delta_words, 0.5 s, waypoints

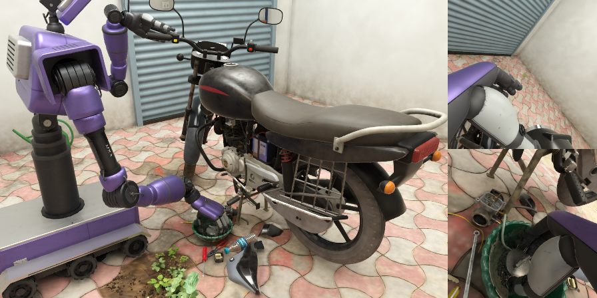R -77 1249 1662, 1 100 0, 100 -1 -9, 69, tips 26 32 217, 36 130 219, 7 127 219, -22 121 213, -48 125 191. L -330 202 2228, 94 33 -3, 2 -16 -99, 168, tips 26 19 216, 37 -182 218, 7 -183 219, -22 -184 213, -49 -181 180. Camera 1285, 0 41 91, 100 1 0

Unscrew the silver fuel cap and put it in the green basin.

R right 0 tipaway 0 close 14t500506500i500498500m500502500r500508500l500508500 L left 1 tipaway 0t500500500i500500500m500500500r500500500
